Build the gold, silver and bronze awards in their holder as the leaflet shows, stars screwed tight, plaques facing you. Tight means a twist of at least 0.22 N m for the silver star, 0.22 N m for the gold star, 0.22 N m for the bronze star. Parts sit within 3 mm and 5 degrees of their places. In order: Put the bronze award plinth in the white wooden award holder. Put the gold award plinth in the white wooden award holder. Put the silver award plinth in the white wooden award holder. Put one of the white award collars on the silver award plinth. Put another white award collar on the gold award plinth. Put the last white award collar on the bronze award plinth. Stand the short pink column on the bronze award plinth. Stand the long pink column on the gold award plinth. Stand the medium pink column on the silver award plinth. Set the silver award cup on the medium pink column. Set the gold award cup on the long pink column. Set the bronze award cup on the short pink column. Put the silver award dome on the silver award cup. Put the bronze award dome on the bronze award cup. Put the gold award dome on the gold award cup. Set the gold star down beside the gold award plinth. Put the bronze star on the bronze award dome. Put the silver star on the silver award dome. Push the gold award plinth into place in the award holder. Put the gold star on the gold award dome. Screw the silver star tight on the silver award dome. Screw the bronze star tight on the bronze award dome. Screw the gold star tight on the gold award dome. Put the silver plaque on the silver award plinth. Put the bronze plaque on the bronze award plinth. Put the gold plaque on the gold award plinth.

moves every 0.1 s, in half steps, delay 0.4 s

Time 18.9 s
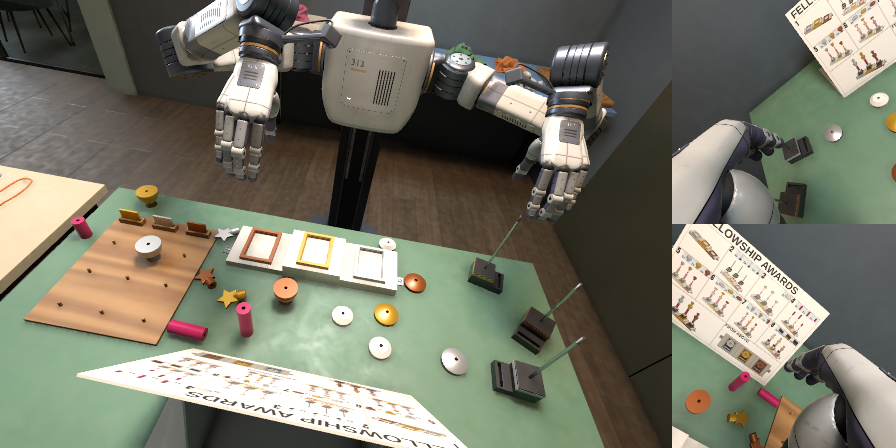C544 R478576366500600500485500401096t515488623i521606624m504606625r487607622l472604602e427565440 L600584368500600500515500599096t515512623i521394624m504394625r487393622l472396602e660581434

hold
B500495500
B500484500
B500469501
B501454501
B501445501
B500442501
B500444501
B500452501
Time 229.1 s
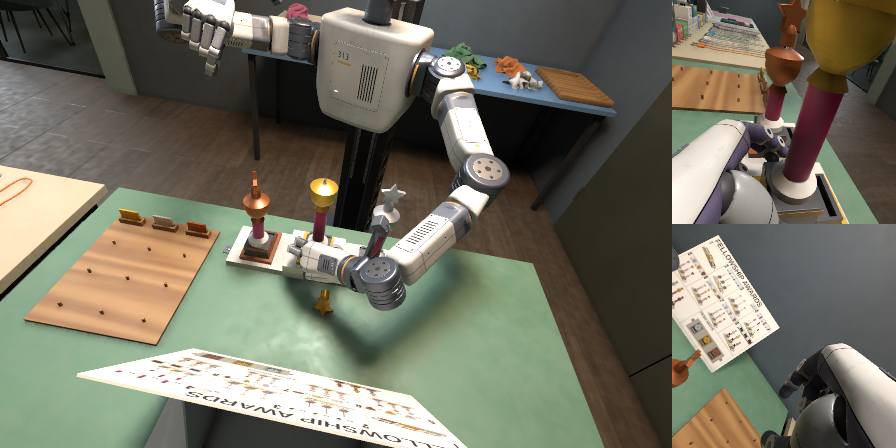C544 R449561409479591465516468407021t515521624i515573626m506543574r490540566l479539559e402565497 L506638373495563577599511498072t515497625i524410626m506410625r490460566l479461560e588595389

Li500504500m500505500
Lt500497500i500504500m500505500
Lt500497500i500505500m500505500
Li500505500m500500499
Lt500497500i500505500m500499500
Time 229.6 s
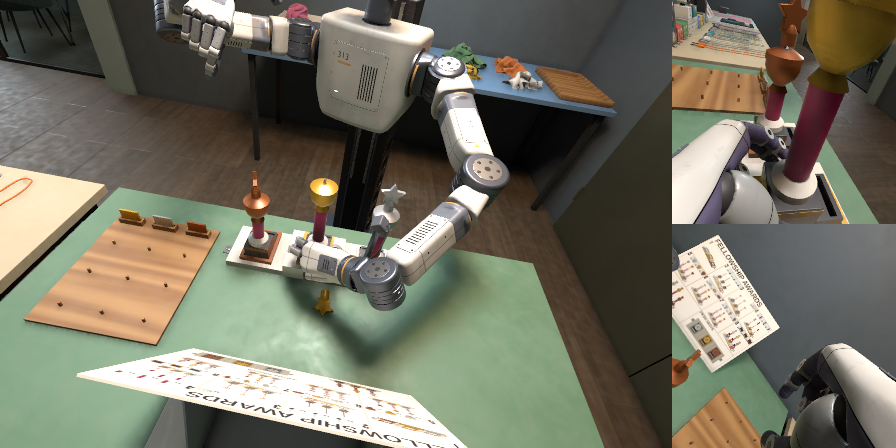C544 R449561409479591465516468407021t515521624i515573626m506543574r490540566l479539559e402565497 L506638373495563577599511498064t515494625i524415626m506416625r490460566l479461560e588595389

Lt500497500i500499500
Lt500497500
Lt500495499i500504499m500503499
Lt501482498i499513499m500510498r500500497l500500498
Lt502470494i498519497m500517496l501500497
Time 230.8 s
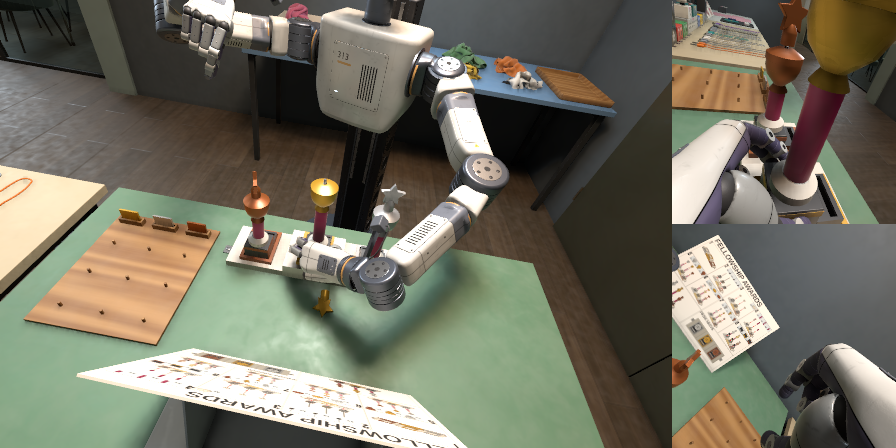C544 R449561409479591465516468407021t515521624i515573626m506543574r490540566l479539559e402565497 L506638373495563577599511497051t515487625i523421625m506421625r490460562l479461556e588595389

L500496503
L497494506e504506502
L494494508r500499499l500499499e504512504
hold
L498496504
Lt505463491i499519496r499499499
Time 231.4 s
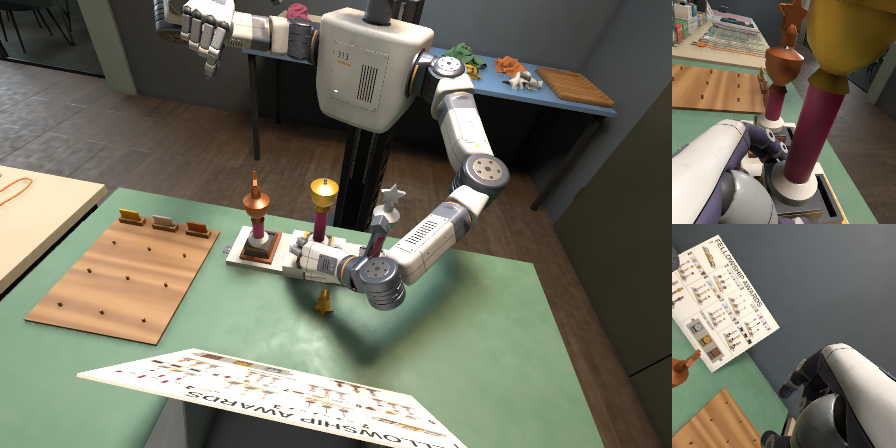C544 R449561409479591465516468407021t515521624i515573626m506543574r490540566l479539559e402565497 L506638373495563577599511498051t515487624i523422626m506422625r490459557l478459552e588595389

hold
L500498500
hold
L500498500503500497500
L500498500506498495500t506463491m500517496e496508501
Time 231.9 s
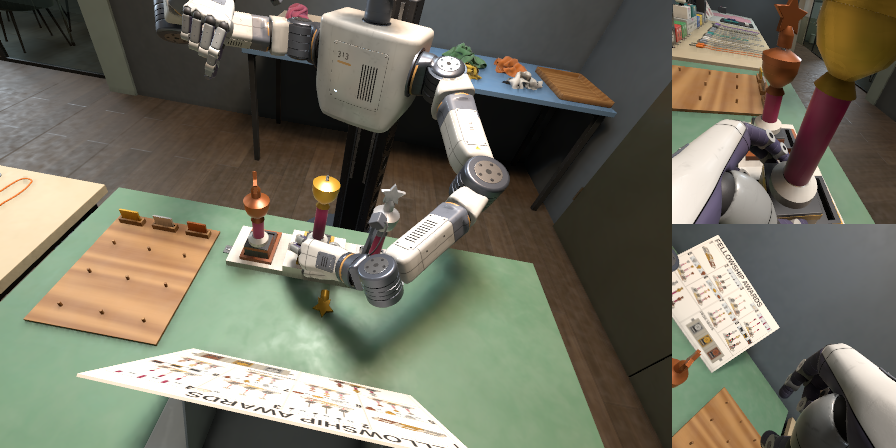C544 R449561409479591465516468407021t515521624i515573626m506543574r490540566l479539559e402565497 L505638374495563577599511498051t513488624i523423626m506422625r490458556l478458551e589597389

L499502501506496495500e497514503
L499504501504496496500
L499506501t507462490
L500508500
L500510500
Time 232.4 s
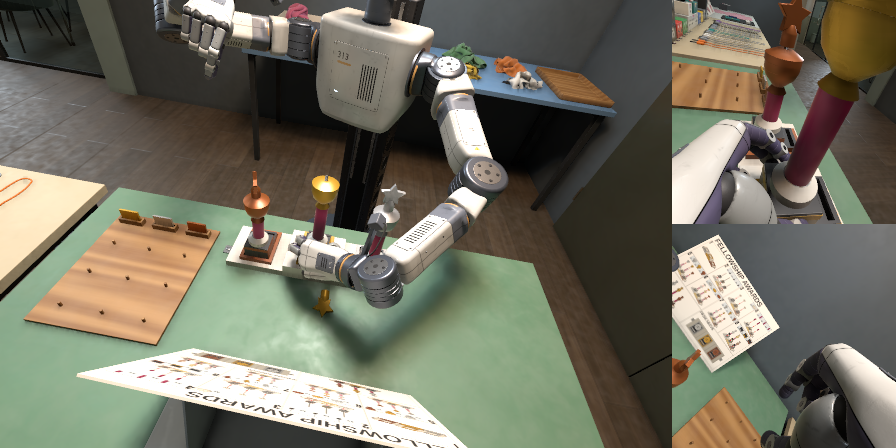C544 R449561409479591465516468407021t515521624i515573626m506543574r490540566l479539559e402565497 L506638374495561579600509499051t513488624i524423626m506422625r490458556l478458551e589597389

L500510500
hold
hold
hold
hold
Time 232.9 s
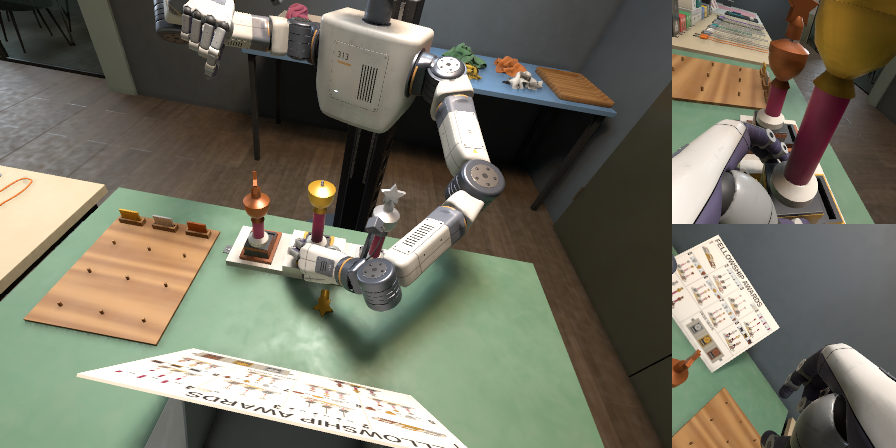C544 R449561408479591465516468407021t515521624i515573626m506543574r490540566l479539559e402565497 L505640374495560580600508500051t514488624i524423626m506422625r490458556l478458551e588600390

Lt503480497i499510498m499508498
Lt499500500i499500500m500501500
Lt500502500i500498500m500498500
Lt500504500i500496500m500496500
Lt501508499i500490500m500490500r500501502l500501501
Lt501511499i500487500m500487500r501503503l500502504
Lt501507500i500491500m500492500r500501506l500501503
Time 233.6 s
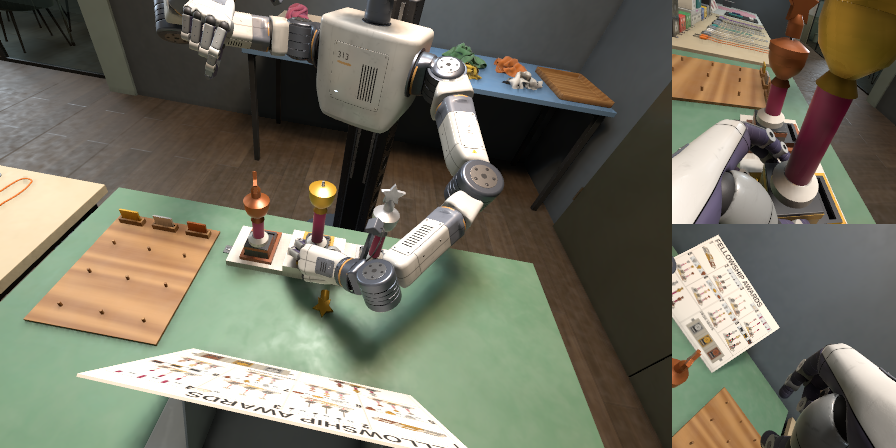C544 R449561409479591465516468407021t515521624i515573626m506543574r490540566l479539559e402565497 L505641374495560580600508500053t514490624i524422626m506421625r490458556l478458551e588600390

Lt500501501r500501504l501501505
L502498493l501501504
L501492480t500498500r500500502l501501504
L501486466r500500502
L500482456r500500502
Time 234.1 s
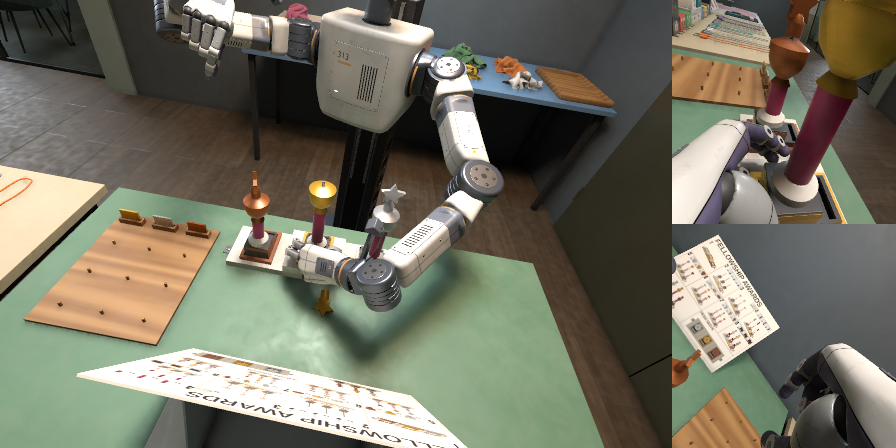C544 R449561409479591465516468407021t515521624i515573626m506543574r490540566l479539559e402565497 L505641374495560580600508500077t515500624i524408626m507409625r490460561l478460555e588600390

L503482456r500500502
L503484462r500500502
L502490476
L500494489
hold
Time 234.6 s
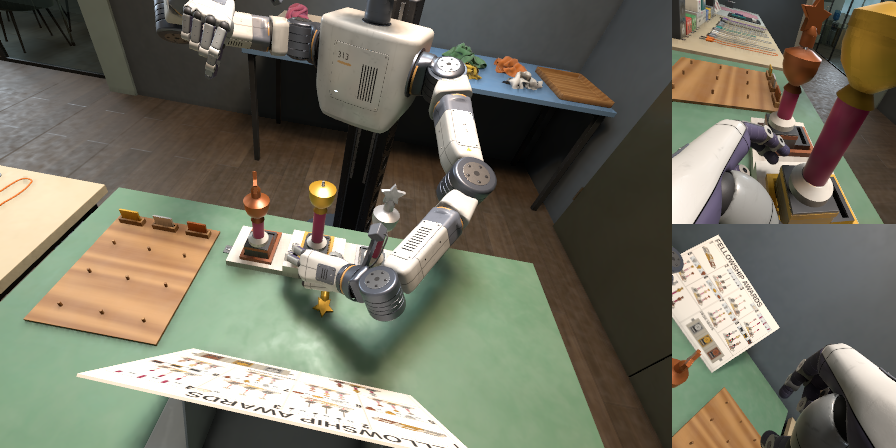C544 R449561409479591465516468407021t515521624i515573626m506543574r490540566l479539559e402565497 L506638368495560580600508500075t515498624i524408626m507409625r490460564l479461559e583599389

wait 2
Li499500500m500501500
Lt500503500i497496500m499513497
Lt500508500i495491499m498535482
Lt500512499i493488498m499541463
Lt500511499i494491498m501531455
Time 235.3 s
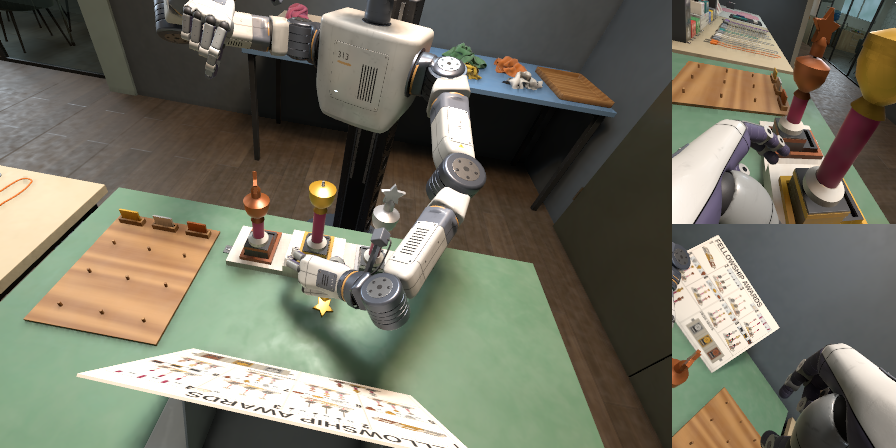C544 R449561409479591465516468407021t515521624i515573626m506543574r490540566l479539559e402565497 L506636363495560580600508500075t515498624i524408626m507409625r490460566l479461559e576597389

hold
hold
Lm500501496
hold
Lm500500499
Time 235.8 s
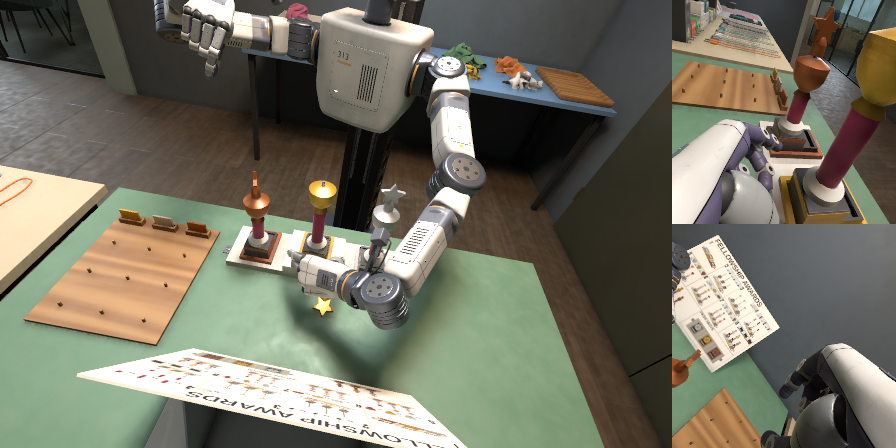C544 R449561409479591465516468407021t515521624i515573626m506543574r490540566l479539559e402565497 L506636363495560580600508500070t515510623i517396624m505453589r490460566l479461559e576597389

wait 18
L505502490492500500500t500483502i500518502
L508506479480500497500
L512508466470500495500t500486501i500515501
L514510462465500495500t500491500i500511500
L515510461462500495500t500490500i500511500
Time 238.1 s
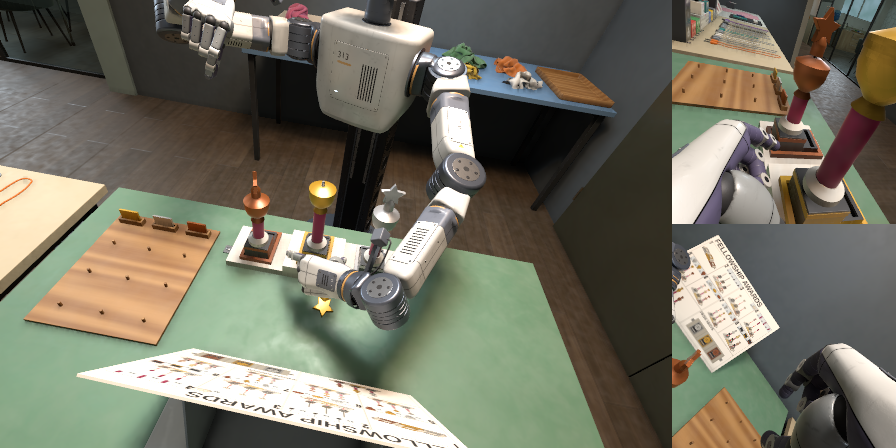C544 R449561409479591465516468407021t515521624i515573626m506543574r490540566l479539559e402565497 L506636363495561579600508500071t515512623i515395624m506456574r490460566l479461559e576597389

L515512461459498495500t500489500i500511500
L515512458459498495500t500490500i500505500
L515512461462498495500t500492500i500505500
L511518471470500495500t500499499i500506499
L506520483480500497500t501488497i502518496m500500498r500499498l500500498
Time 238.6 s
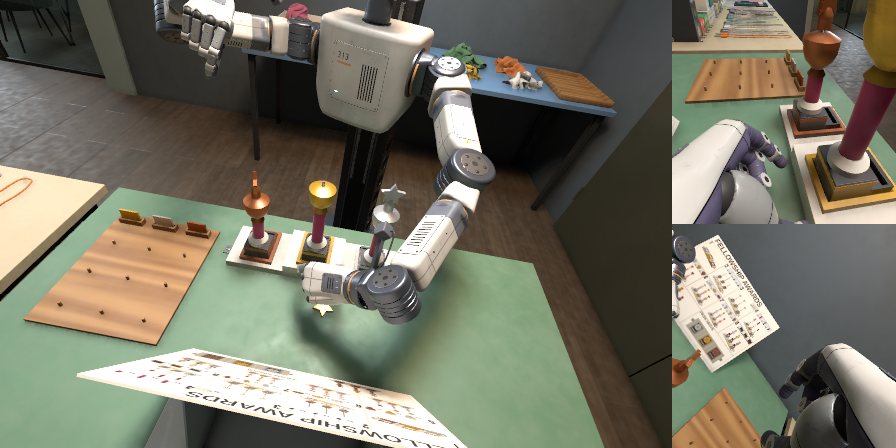C544 R449561409479591465516468407021t515521624i515573626m506543574r490540566l479539559e402565497 L509639355498579561600504499035t515489625i515421626m506456574r490460566l479461559e579593388

L502516493t500494499i500506499m500500499r500499500l501500500
Lt501483497i501513497m500500498r500500498l500499499e506492500
Lt500504501i499490502m500500502r500500502l500500501
Lm500500502l500500501
Li499489502
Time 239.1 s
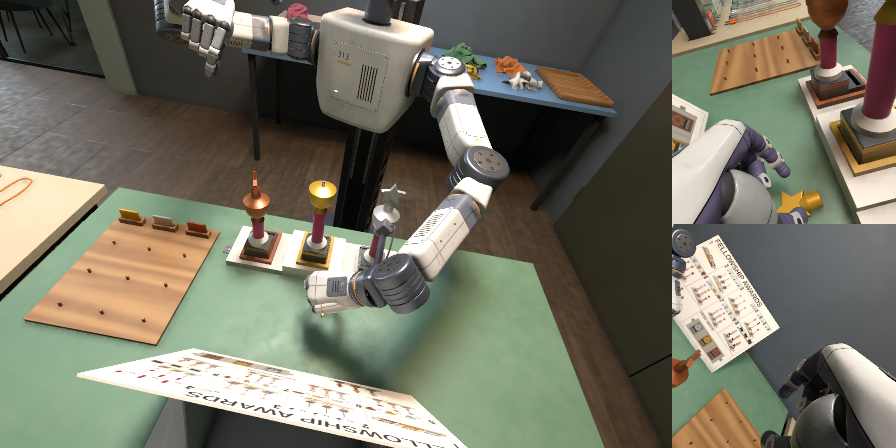C544 R449561409479591465516468407021t515521624i515573626m506543574r490540566l479539559e402565497 L512644347501592540600500499015t515476623i516436623m506457573r490459565l479461558e585590387

hold
L501502499500502506500
L503508500498506516500
L506522500497508523500
L506540500496510525500
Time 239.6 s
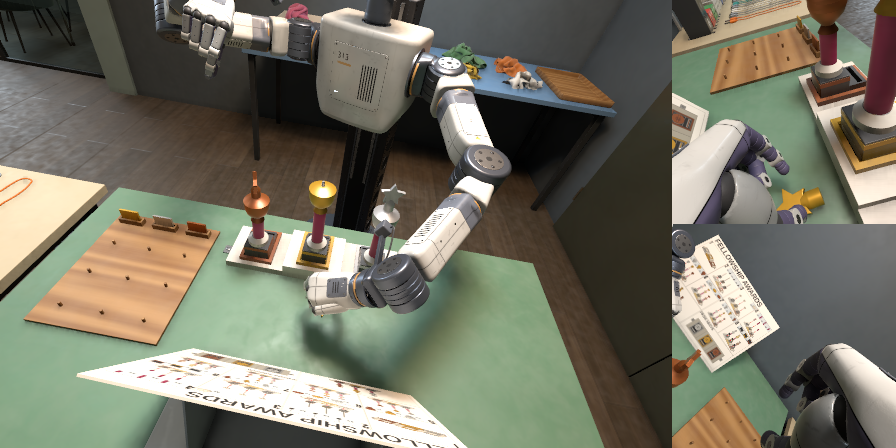C544 R449561409479591465516468407021t515521624i515573626m506543574r490540566l479539559e402565497 L512644347501592539600500499021t515478624i515428625m506457574r490459566l479461559e585589387

L506548500498508521500t500498500i500502500r500500499
L503546500t500493499i500506499m500500498r500500498l500500499
L500532500t500498500i500502500m500500499r500501500l501500500
L499516501t500495499i500505499m500500499r500500499l500500499
L500506500500500500500t499500500i500501500m500500501r500500501l500500501
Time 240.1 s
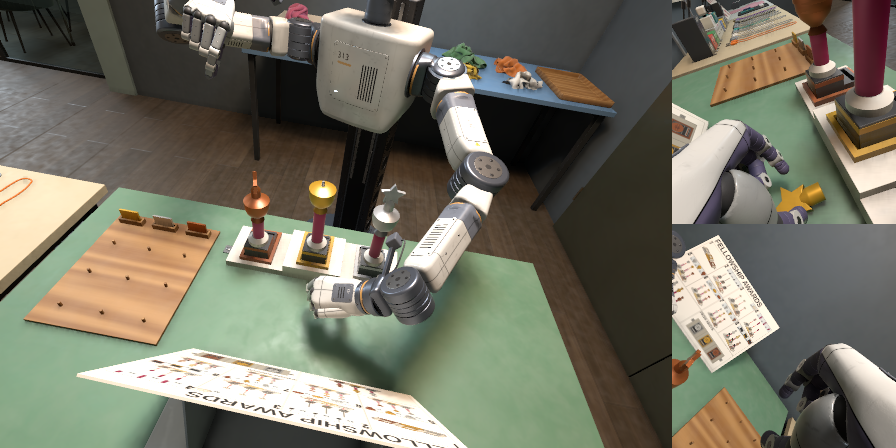C544 R449561409479591465516468407021t515521624i515573626m506543574r490540566l479539559e402565497 L512649346489592538599514493021t515479624i515428625m506457575r490459566l479461560e587594388

Lt499496499i500505499m500500499r500500499l500500499
L500504500t500494499i501507499m500500497r500500497l501500497
Lt500492499i501508498l501500497
Li501507498m500500497r500500497l501499497
Lt500492499i501508498m500500497r500500497l501499498
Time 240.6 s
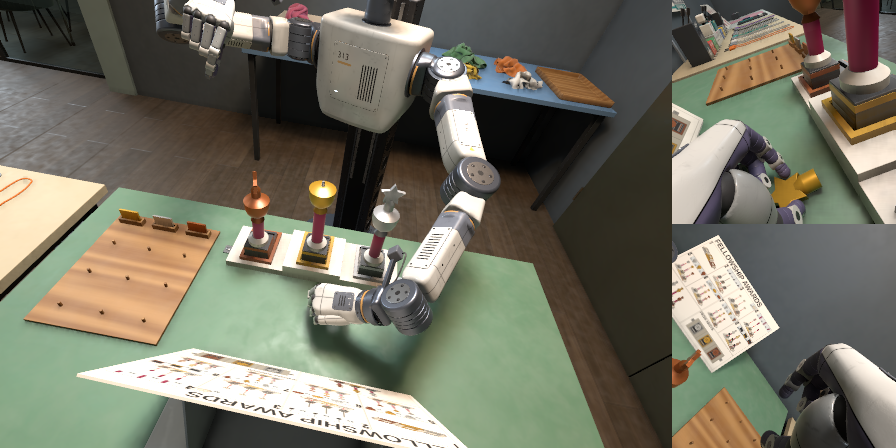C544 R449561409479591465516468407021t515521624i515573626m506543574r490540566l479539559e402565497 L512654346487592538598518492013t516473623i516433625m506457573r490460566l479461559e585598389

L500494500m500500497l500500498
L500478500m500500497r500500497l500500498
L502452496493500501500t499493498i500506499m500500497l500500498
L505422487482500504500t500497499i500504499m500500497r500499497l500499498
L510404482470500503500t500500501i500501500m500499498r500499499e561448495
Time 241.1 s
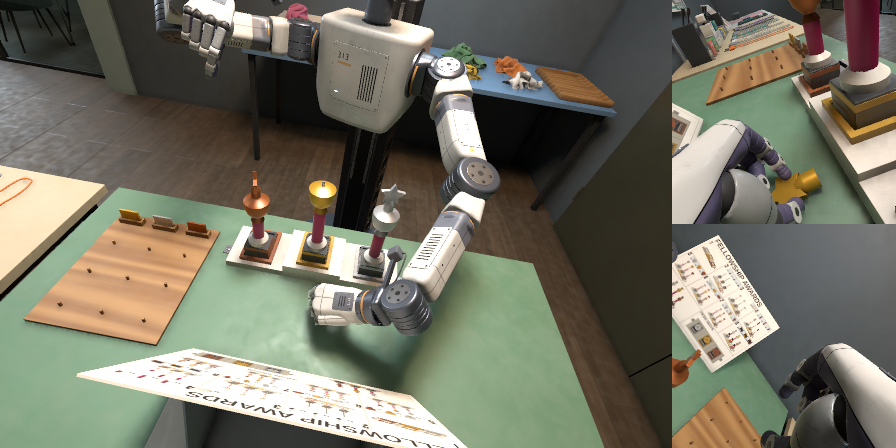C544 R449561409479591465516468407021t515521624i515573626m506543574r490540566l479539559e402565497 L512654346487592538598518492008t517469623i516437624m506457568r490460561l479460555e585599389

L512394478463502505500t500499500i500503499m500499500r500498499e561442497
L512396478462502506500t500497499i500504499m500499500e554448499
L511396476462502506500t501495499l500499500e551450504
L511398476460500505500t500494498i500505499m500499499r499499499l500499499
L511398476460500505500t500495499i501505499
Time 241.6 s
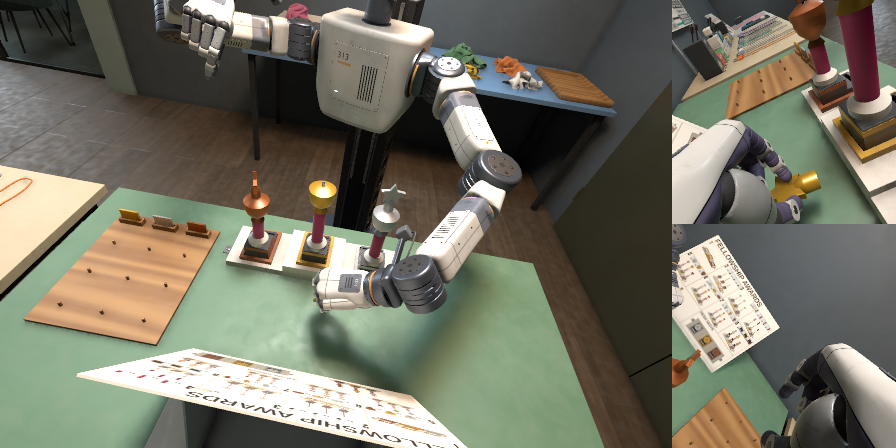C544 R449561409479591465516468407021t515521624i515573626m506543574r490540566l479539559e402565497 L514639343485596525598518490007t515469624i516438624m506456564r490459558l479459552e593592388

L509404483459502506500t499501502i499498502m500501510r500502509l501502508
L507412490459502506500i499497502
L503426503460502505500t499501502i499499502
L500436514462500506500t500496501i500503501e545476515
L498456516472500505500t500495500i500504500e534480512
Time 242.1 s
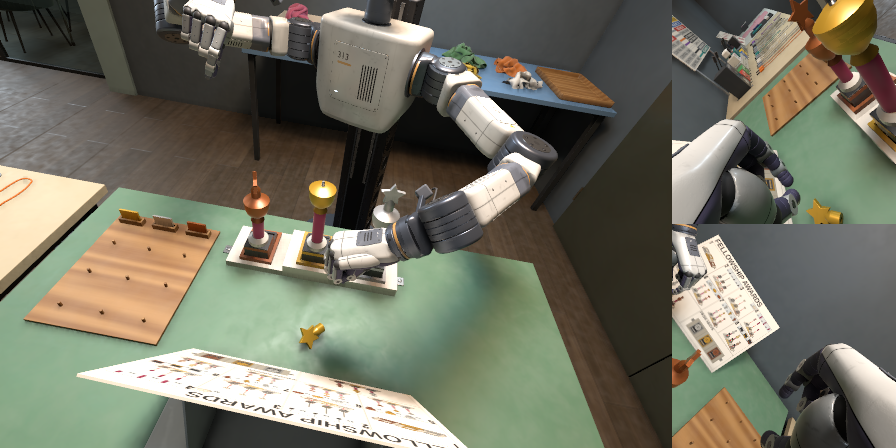C544 R449561409479591465516468407021t515521624i515573626m506543574r490540566l479539559e402565497 L516614336481598492597517483000t516462622i516444623m507455564r490457557l478458552e604580389

Lt500494500i501506500
Lt500495500i501506500
Lt500497499i500503499
L499502499500500500500t500496498i500504498
L496512498497506500500t500501499i499496500
